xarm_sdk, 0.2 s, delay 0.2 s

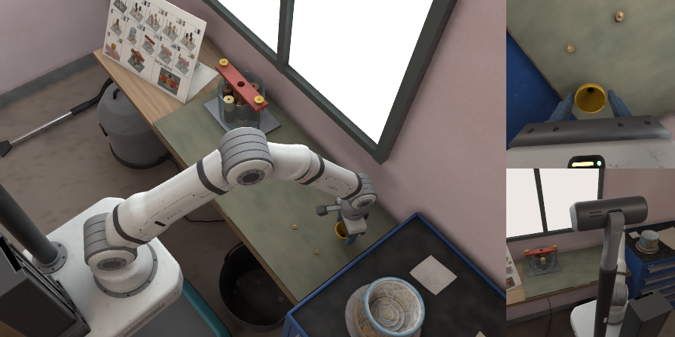R 597 -288 58, 1 0 -100, 47 88 0, 65. Base. Camera 8 -555 1285, 36 41 -84, 75 -66 0
arm.set_servo_cartesian([597.1, -288.2, 58.3, 179.8, 0.3, 151.7])
arm.set_gripper_position(500)
base.move(0.0, 0.0, 0.0)

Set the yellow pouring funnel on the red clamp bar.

arm.set_servo_cartesian([597.4, -288.2, 58.8, 179.8, 0.4, 151.7])
arm.set_gripper_position(453)
